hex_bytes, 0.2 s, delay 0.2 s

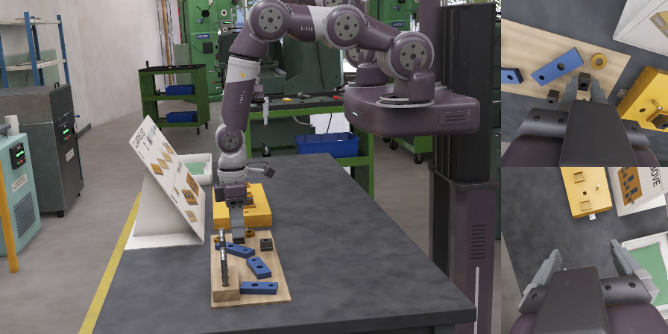R -22 303 1824, -6 87 -48, -100 -6 0, 94. L -60 468 1280, 1 100 0, -14 0 99, 28. Base. Camera 506, -1 24 97, 100 6 0

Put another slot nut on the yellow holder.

8008008008008008000098007FE807800800800B4A800800800
